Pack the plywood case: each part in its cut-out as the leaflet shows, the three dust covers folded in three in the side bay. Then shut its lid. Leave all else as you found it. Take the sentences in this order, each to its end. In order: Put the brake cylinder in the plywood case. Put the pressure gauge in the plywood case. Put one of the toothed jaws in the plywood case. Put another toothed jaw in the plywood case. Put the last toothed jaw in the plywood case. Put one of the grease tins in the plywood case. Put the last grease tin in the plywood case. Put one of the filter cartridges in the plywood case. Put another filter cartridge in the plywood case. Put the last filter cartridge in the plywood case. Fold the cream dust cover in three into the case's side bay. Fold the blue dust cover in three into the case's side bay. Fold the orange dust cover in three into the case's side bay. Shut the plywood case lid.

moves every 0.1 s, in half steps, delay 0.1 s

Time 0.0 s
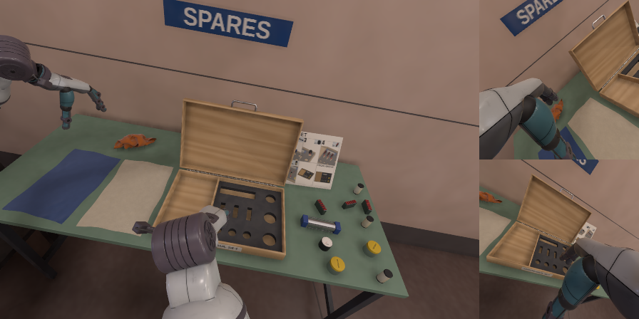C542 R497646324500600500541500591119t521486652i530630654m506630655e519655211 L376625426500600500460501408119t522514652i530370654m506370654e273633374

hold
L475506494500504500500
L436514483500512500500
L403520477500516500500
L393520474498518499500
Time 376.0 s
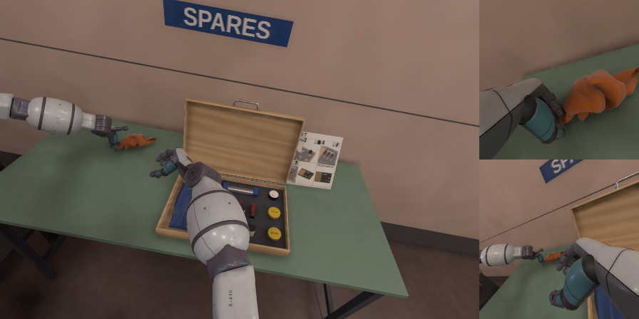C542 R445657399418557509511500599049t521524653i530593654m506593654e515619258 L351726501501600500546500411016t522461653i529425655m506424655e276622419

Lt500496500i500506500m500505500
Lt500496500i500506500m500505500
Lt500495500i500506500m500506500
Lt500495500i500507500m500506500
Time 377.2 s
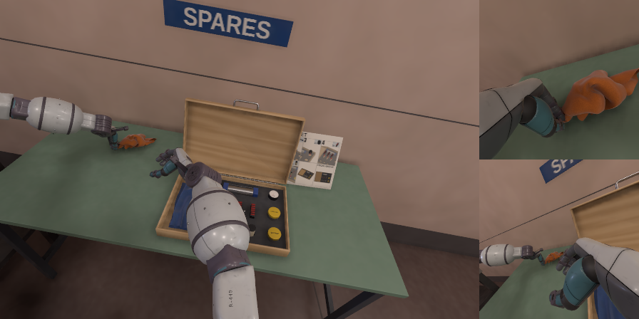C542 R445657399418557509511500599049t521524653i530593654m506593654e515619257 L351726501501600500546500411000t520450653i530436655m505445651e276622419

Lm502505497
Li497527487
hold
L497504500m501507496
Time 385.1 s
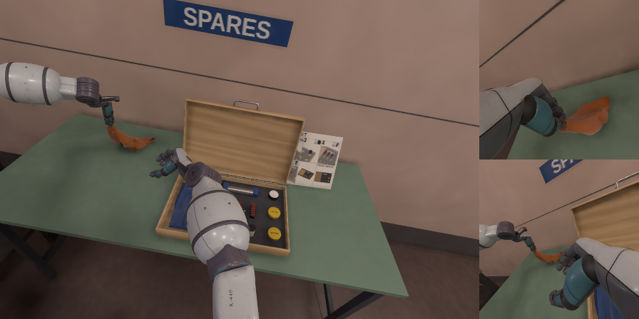C542 R445657399418557509511500599049t521524653i530593654m506593654e515619258 L359677491499600500531500405000t522449653i531434656m508448649e266601414

hold
Lm499502499
hold
hold
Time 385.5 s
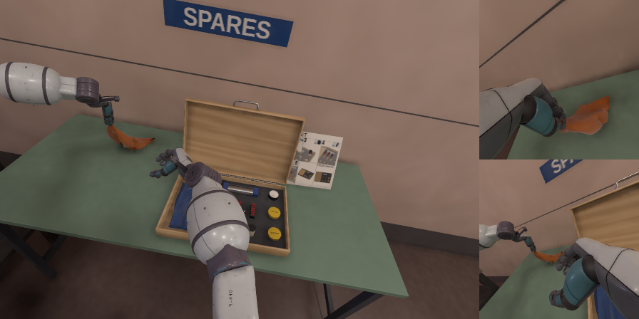C542 R445657399418557509511500599049t521524653i530593654m506593654e515619258 L359677491499600500531500405000t522450653i531435656m507449649e266601414

hold
hold
L498502499
hold
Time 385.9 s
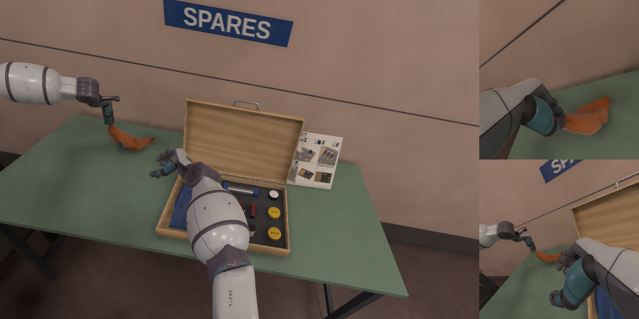C542 R445657399418557509511500599049t521524653i530593654m506593654e515619258 L359676491499600501531501405000t522448653i531434656m507449649e266601414

Lt505464482
hold
L504486495500504500500
L509456484500508500500
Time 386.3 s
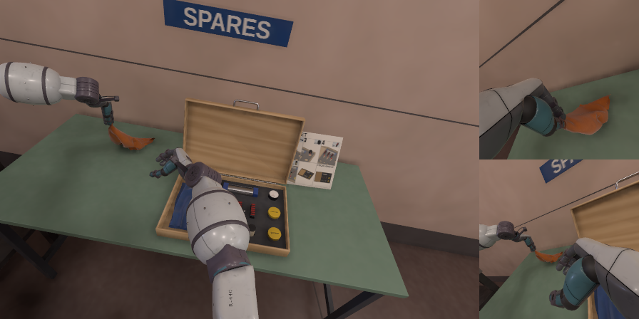C542 R445657399418557509511500599049t521524653i530593654m506593654e515619258 L359676491499600500531500405000t521448653i531434656m507449649e265601414

L513432475501510498500
L512426469500510500500e485474489
L511428468500512500500e485472489
L513428468500512500500e490472490
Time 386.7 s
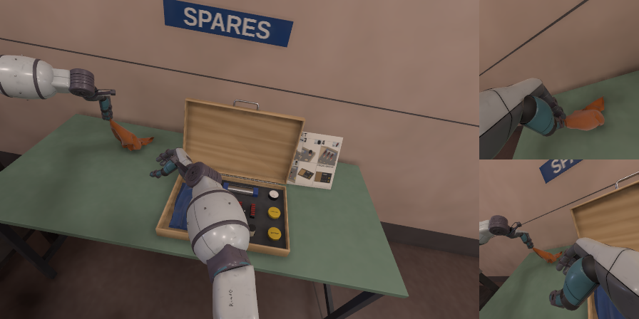C542 R445657399418557509511500599049t521524653i530593654m506593654e515619258 L361665487500600501524501403000t521447652i531433656m507449649e263598413

L512428467500512500500e490474490
L511436461497514500500e490476490
L511428464497514500500
L511430461499514502500
